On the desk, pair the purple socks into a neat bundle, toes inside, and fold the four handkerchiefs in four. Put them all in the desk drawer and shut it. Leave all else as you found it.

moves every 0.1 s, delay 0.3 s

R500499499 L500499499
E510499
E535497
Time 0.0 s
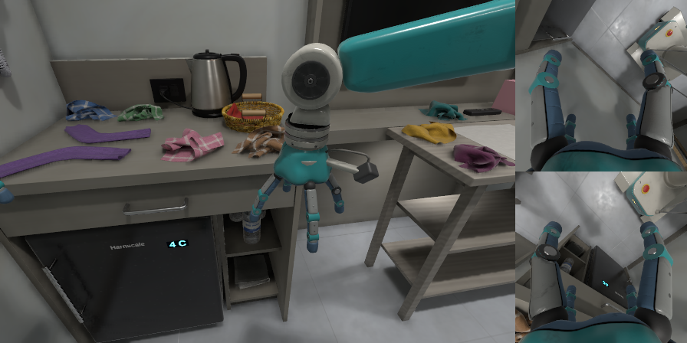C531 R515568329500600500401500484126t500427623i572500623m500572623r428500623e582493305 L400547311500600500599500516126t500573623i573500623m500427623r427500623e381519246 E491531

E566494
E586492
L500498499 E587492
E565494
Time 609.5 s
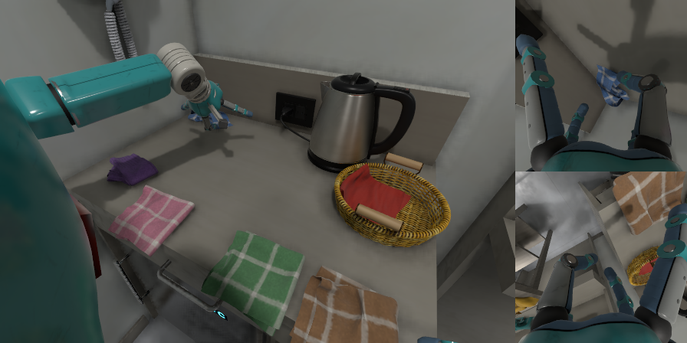C538 R562567268506594534518466592018t500485623i596500609m500516623r404500609e596458228 L475570412516570570484572432062t500538624i593500611m500462623r407500612e416532320 E549538

L506509528
L504508522
L503506516
L502502508
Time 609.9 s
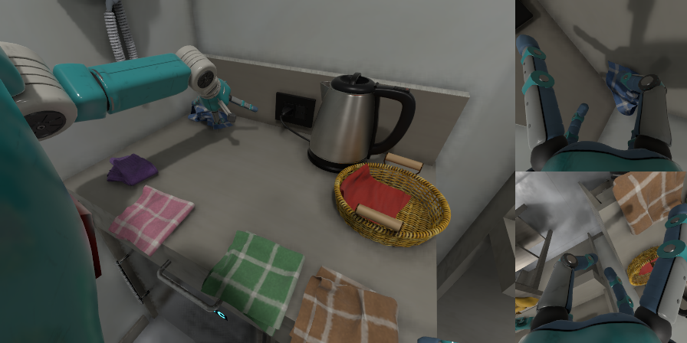C538 R562567268506594534518466592018t500485623i596500609m500516623r404500609e596458228 L478573425516569570485572432062t500538624i593500611m500462623r407500612e427529329 E549538

hold
hold
L499499499
hold
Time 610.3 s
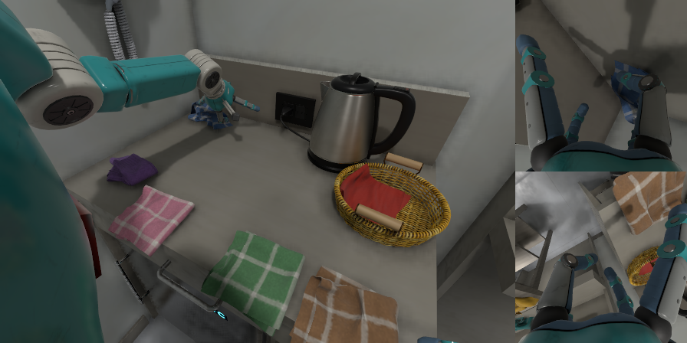C538 R562567268506594534518466592018t500485623i596500609m500516623r404500609e596458228 L480576433516569570485572432062t500538624i593500611m500462623r407500612e434526334 E549538

hold
hold
L500500502499500501500
L500501504
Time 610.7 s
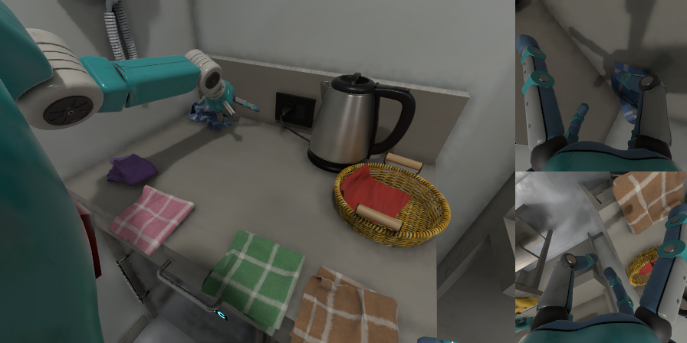C538 R562567268506594534518466592018t500485623i596500609m500516623r404500609e596458228 L480577433516569570485572432062t500538624i593500611m500462623r407500612e434526334 E549538

L500501504499500500500
L500502504498500500500
L500502504
L499503504499500501500
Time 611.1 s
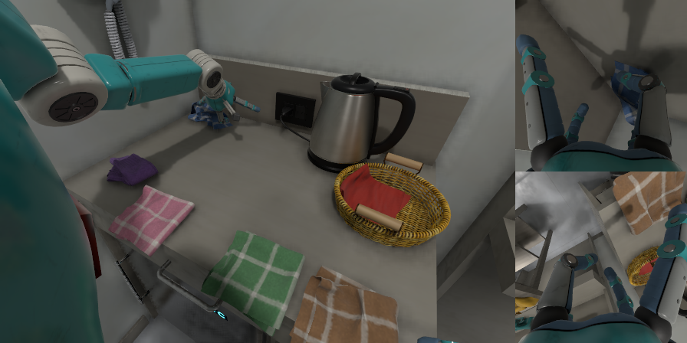C538 R562567268506594534518466592018t500485623i596500609m500516623r404500609e596458228 L480577434516570569484571431062t500538624i593500611m500462623r407500612e436525335 E549538

L500503503499500501500
L500503503499500500500
L500503502499500500500
L499503502
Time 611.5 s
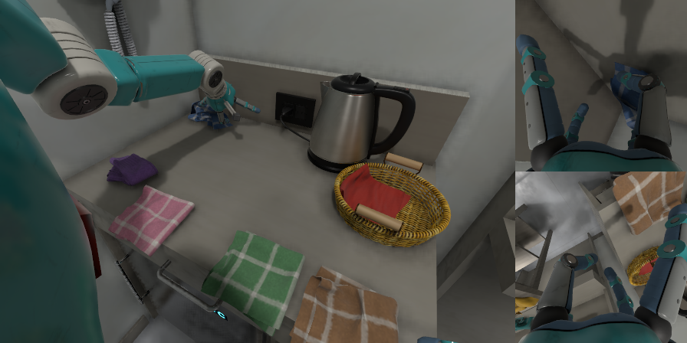C538 R562567268506594534518466592018t500485623i596500609m500516623r404500609e596458228 L480579436515572568483569430062t500538624i593500611m500462623r407500612e439524337 E549538

L499504502
L500503502
hold
hold
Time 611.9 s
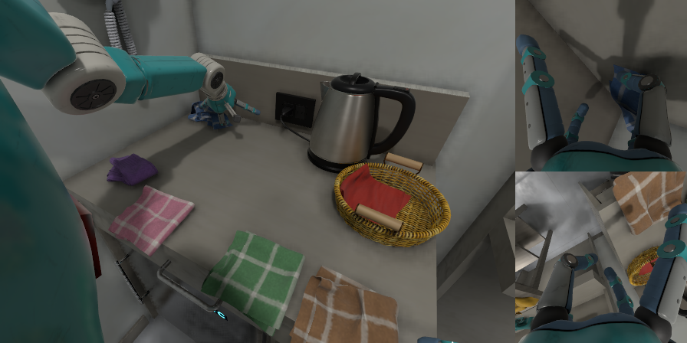C538 R562567268506594534518466592018t500485623i596500609m500516623r404500609e596458228 L480581437515573567483568429062t500538624i593500611m500462623r407500612e441523338 E549538

hold
hold
hold
L499499500
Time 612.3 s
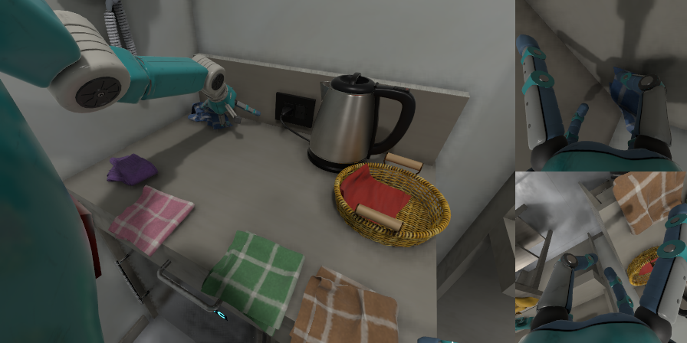C538 R562567268506594534518466592018t500485623i596500609m500516623r404500609e596458228 L480582437515573567483569429062t500538624i593500611m500462623r407500612e443522338 E549538

hold
L500499500
L500499501
L500500501
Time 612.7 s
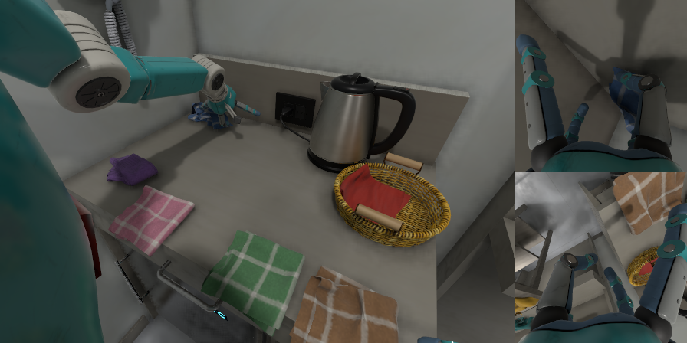C538 R562567268506594534518466592018t500485623i596500609m500516623r404500609e596458228 L480582437515573567483568429062t500538624i593500611m500462623r407500612e443522338 E549538

hold
hold
L500499500
hold
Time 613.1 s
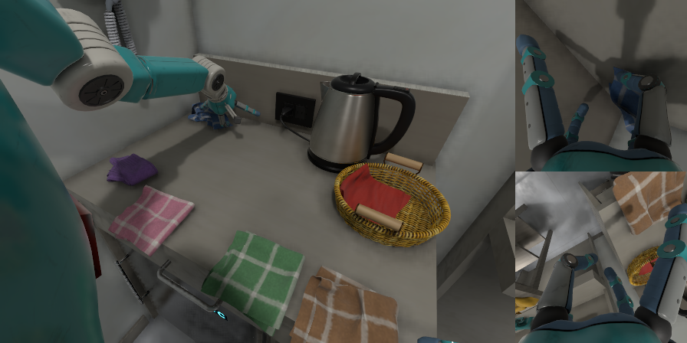C538 R562567268506594534518466592018t500485623i596500609m500516623r404500609e596458228 L480583438515573567483568429062t500538624i593500611m500462623r407500612e444522339 E549538

hold
hold
hold
L499500500
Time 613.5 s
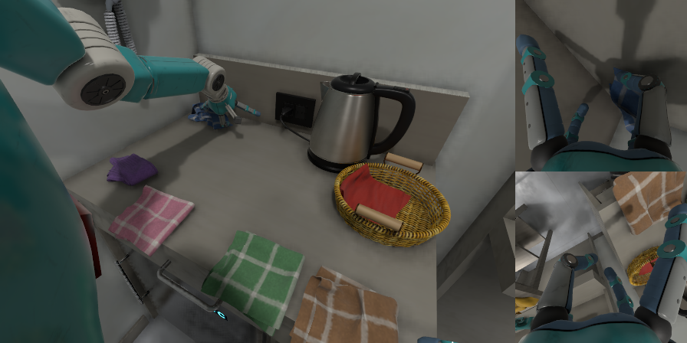C538 R562567268506594534518466592018t500485623i596500609m500516623r404500609e596458228 L480583438515573567483569429062t500538624i593500611m500462623r407500612e444522339 E549538

hold
L500500499
L500501499
Lt500501500
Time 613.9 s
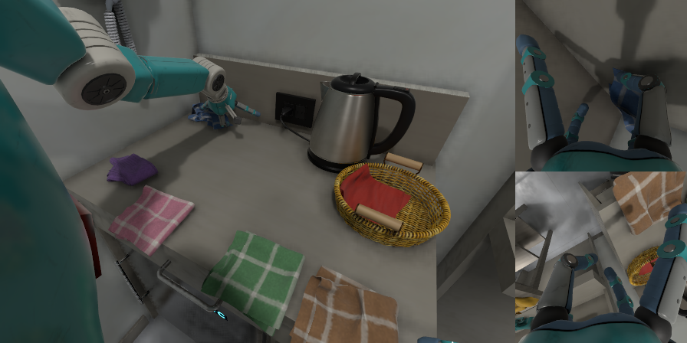C538 R562567268506594534518466592018t500485623i596500609m500516623r404500609e596458228 L480583438515573567483568429062t500537624i593500611m500462623r407500612e445521339 E549538

L500498500t500502500
Lt500503500
hold
Lt500503500
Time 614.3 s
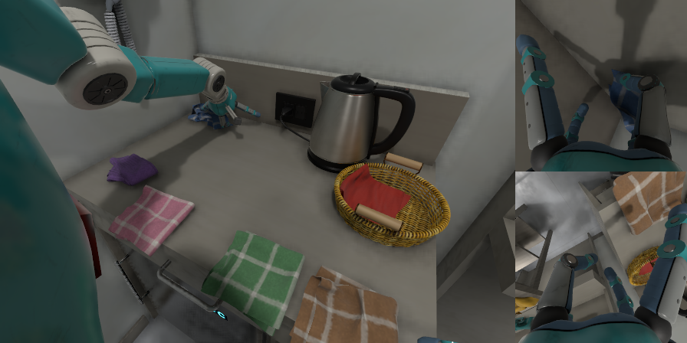C538 R562567268506594534518466592018t500485623i596500609m500516623r404500609e596458228 L480584438515573567483568429060t500536623i593500611m500462623r407500612e445521339 E549538

hold
L499499499
L500499498
L501499496t500502500
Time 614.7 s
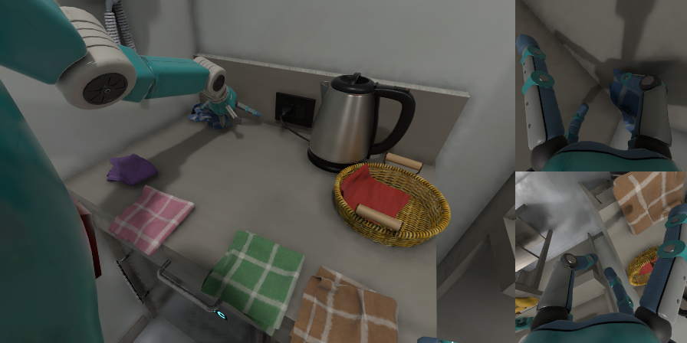C538 R562567268506594534518466592018t500485623i596500609m500516623r404500609e596458228 L480583438515573567483568429062t500537623i593500611m500462623r407500612e445521339 E549538

L504500493499500500500
L506500490
L507500488499501500500
L507500486
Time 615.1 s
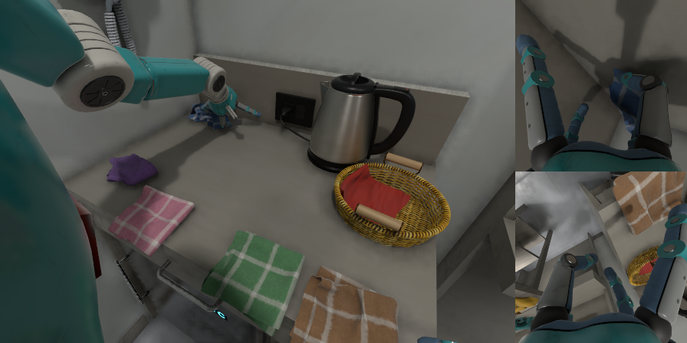C538 R562567268506594534518466592018t500485623i596500609m500516623r404500609e596458228 L481583437515573567483568429062t500538623i593500611m500462623r407500612e444522339 E549538

L508500485500501499500
L508501485500501499500t500503501
L507503486499501500500
L507504487499502500500
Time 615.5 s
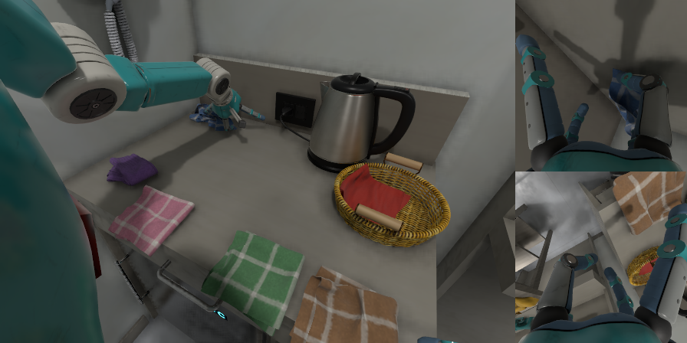C538 R562567268506594534518466592018t500485623i596500609m500516623r404500609e596458228 L484583433515574566483567428061t500537623i593500611m500462623r407500612e442525336 E549538

L506505486499502500500t500505501
L505505485498501500500t500507502
L505506485498501500500t500509502
L505507485498502501500t500511502
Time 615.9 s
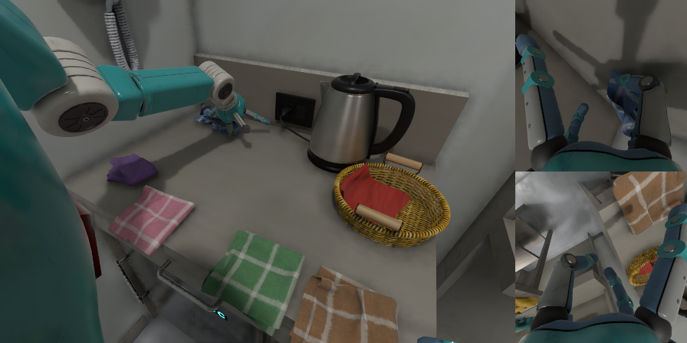C538 R562567268506594534518466592018t500485623i596500609m500516623r404500609e596458228 L487584427517574565481567428059t500534622i593500611m500462623r407500612e439528333 E549538

L504507484498502501500t500513502
L503508483t500515503
L503509483498501500500t500517503
L502510483497502501500t500519503
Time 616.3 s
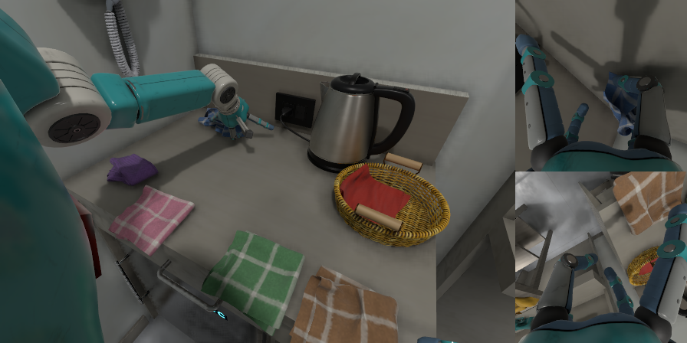C538 R562567268506594534518466592018t500485623i596500609m500516623r404500609e596458228 L490585420518576563479565427055t500531622i594500611m500462623r407500612e438531330 E549538

L502511483t500522503
L501511482497501501500t500524503
L501512481t500526503
L500513481497501501500t500528503
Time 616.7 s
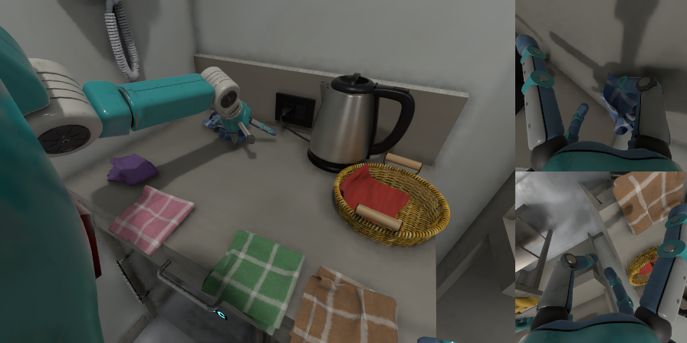C538 R562567268506594534518466592018t500485623i596500609m500516623r404500609e596458228 L492586414519577561477564427053t500529621i594500611m500462623r407500612e435533327 E549538

L500514481497502501500t500530503
L500514481t500531503
L499515480497501501500t500533502
L499516480496501501500t500535502
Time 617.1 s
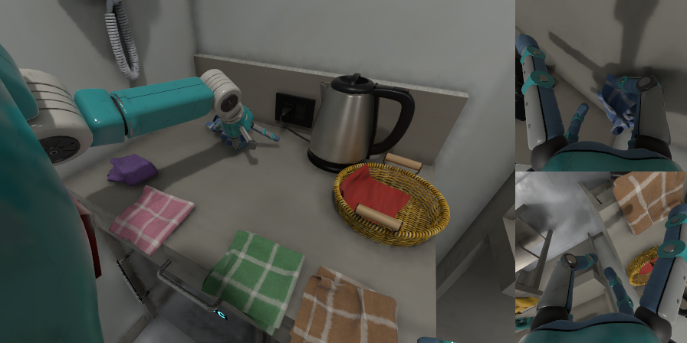C538 R562567268506594534518466592018t500485623i596500609m500516623r404500609e596458228 L493586407520578559475562426052t500528620i594500611m500462623r407500612e433535324 E549538

L499516480t500536502
L499516479497501501500t500538502
L498517479497501502500t500539502
L497518479496501502500t500540501
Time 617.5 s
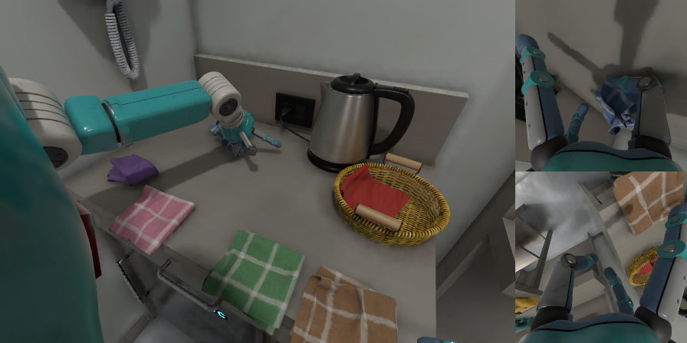C538 R562567268506594534518466592018t500485623i596500609m500516623r404500609e596458228 L494586400521580557473560425052t500528620i594500611m500462623r407500612e431536321 E549538

L497518479t500542501
L497518478497501501500t500543501
L497518478496501501500t500544500
L496519478496501502500
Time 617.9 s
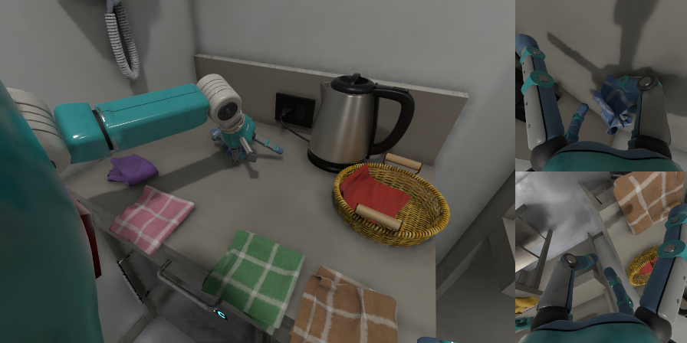C538 R562567268506594534518466592018t500485623i596500609m500516623r404500609e596458228 L495587393521581554471558424052t500528619i594500611m500462623r407500611e428538318 E549538

L495519478t500545500i503500497
L495519479497500502500t500544500
L495519481497501501500
L495519484497501501500
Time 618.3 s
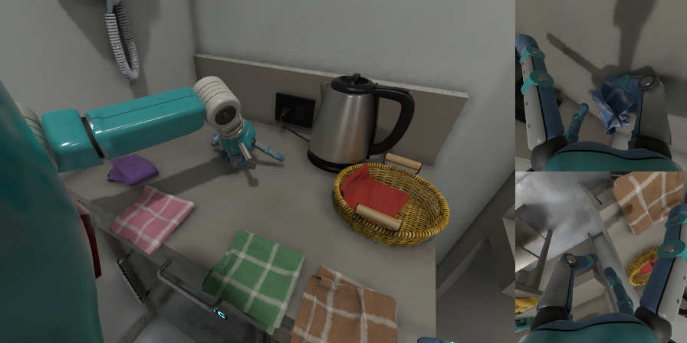C538 R562567268506594534518466592018t500485623i596500609m500516623r404500609e596458228 L495587386522583552469556423053t500529619i594500611m500462623r407500611e426539315 E549538

L495518487
L496518490
L496518494
hold
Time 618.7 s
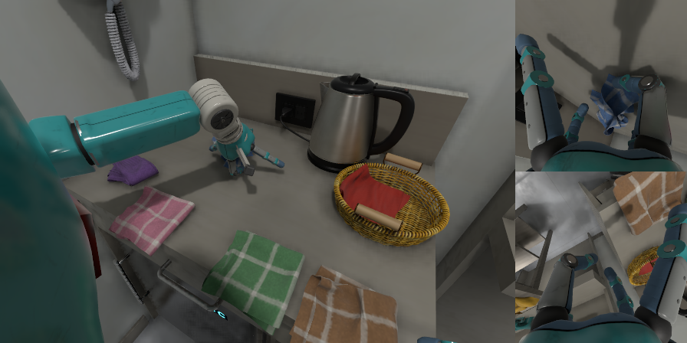C538 R562567268506594534518466592018t500485623i596500609m500516623r404500609e596458228 L494587380522584550468554422054t500529619i594500611m500462623r407500611e423540312 E549538

hold
L497504498t500515506i502500498m500506500
L495507495t500498505m500512500
L495506494t500493503m500512500
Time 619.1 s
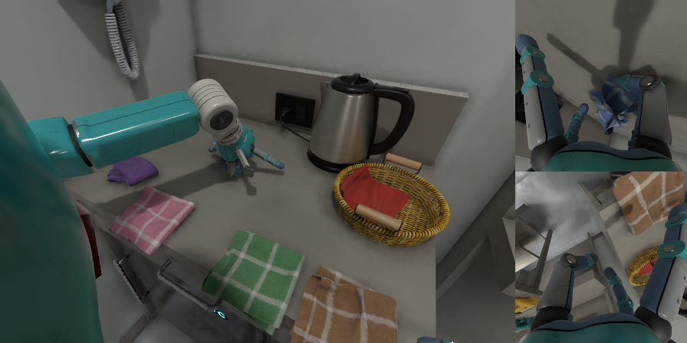C538 R562567268506594534518466592018t500485623i596500609m500516623r404500609e596458228 L494587379522584550468554422054t500530619i594500611m500462623r407500611e423540311 E549538

L495497494500501501500t500500501m500503499
L496488495497503502500t500499500i502500498m500509498r498500498
L496483494493504504500t500498500i503500497m500504500r497500497
L496482493492505504500t500496499m500504499
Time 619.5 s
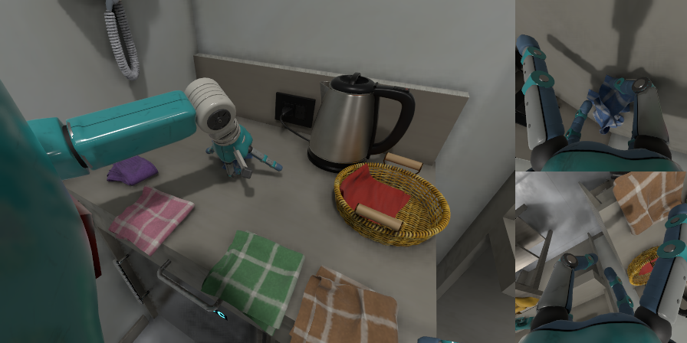C538 R562567268506594534518466592018t500485623i596500609m500516623r404500609e596458228 L493586376520585548467552421039t500524622i593500611m500472623r407500611e422540310 E549538

L496484491492505504500t500494498i501500499m500507497r499500499
L496486491492505504500t500500501i504500497m500500501r496500497
L497488491492505504500t500499500i503500497m500503500r497500497
L497492491494504504500t500497499i501500499m500506498r499500499
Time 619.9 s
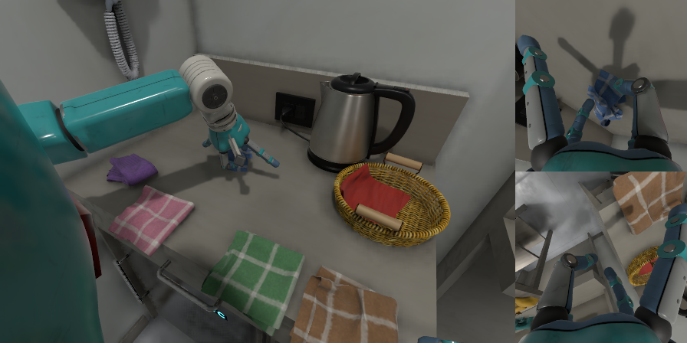C538 R562567268506594534518466592018t500485623i596500609m500516623r404500609e596458228 L491580373519591538459542419033t500524622i593500612m500477622r407500612e420538313 E549538

L497495493496502503500t500501501i503500497m500498501r497500497
L498497496498501501500i502500498r498500498
L499498499i505500496r498500498
hold
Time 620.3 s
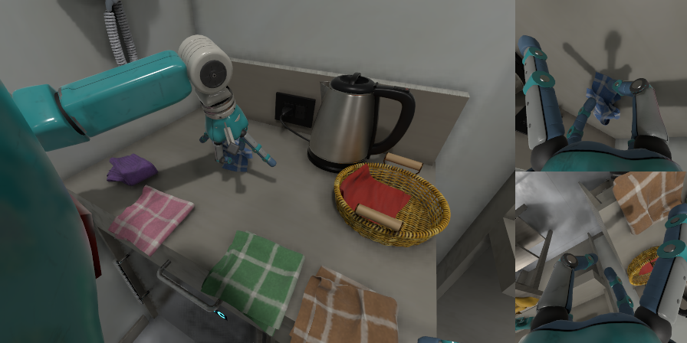C538 R562567268506594534518466592018t500485623i596500609m500516623r404500609e596458228 L489576369515595527452531418026t500521622i592500612m500482621r408500612e419535317 E549538

hold
L500499500500503501500t500497499m500503499r494500495
L500499501500507502500t500494498i499500500m500509497r496500496
L500499502500510503500t500498499i501500499m500503499r495500495
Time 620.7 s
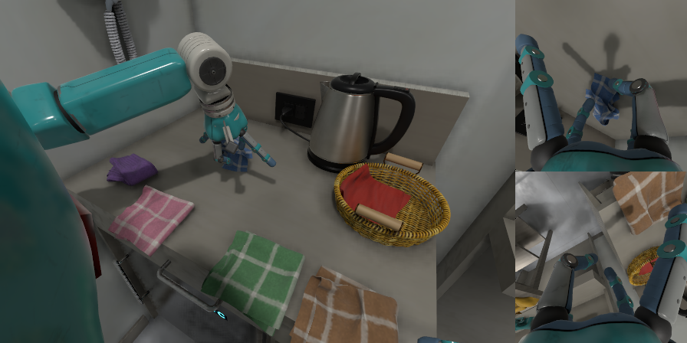C538 R562567268506594534518466592018t500485623i596500609m500516623r404500609e596458228 L489576368515595526451530418033t500523623i594500610m500477623r410500614e419535317 E549538

L500498502500512504500t500496499i499500500m500506498r498500498
L501498502500514504500t500501501i503500497m500499501r497500498
L501498502500516504500t500497499i502500499m500504499r501500501
L500498503500517504500t500502501i502500498m500497502r499500499
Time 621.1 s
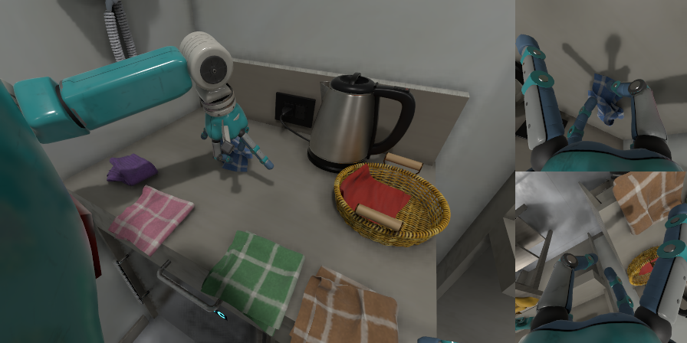C538 R562567268506594534518466592018t500485623i596500609m500516623r404500609e596458228 L489576369514596524441528424024t500520622i593500611m500482622r406500610e419533319 E549538

L500498503500517504500i503500497
L500499502500516505500t500502501
L500499502500516505500
L501498502500516505500
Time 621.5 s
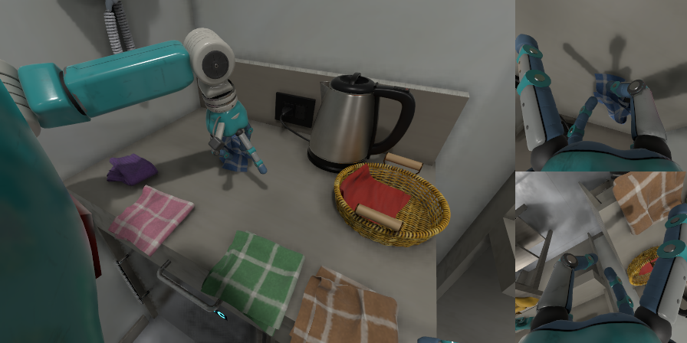C538 R562567268506594534518466592018t500485623i596500609m500516623r404500609e596458228 L490575370514597521423524441023t500519622i594500611m500483622r405500609e418530324 E549538

L501498503500516504500
L500499502500517504500
L500499503500517505500
L500499502500516505500
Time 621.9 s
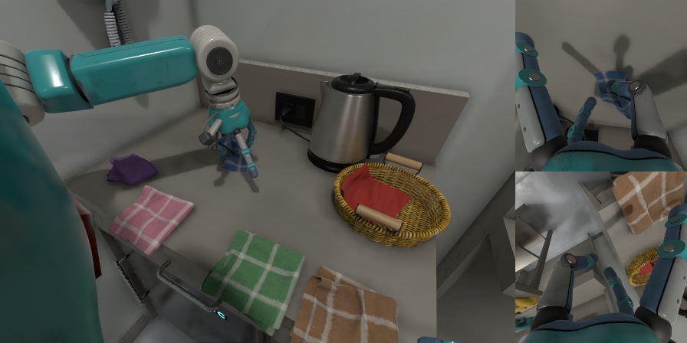C538 R562567268506594534518466592018t500485623i596500609m500516623r404500609e596458228 L490575371511598518409517462026t500520623i596500609m500480623r404500608e419526328 E549538

L501498502500516504500
L501498503501516504500
L500499503501516504500
L500499502500516504500
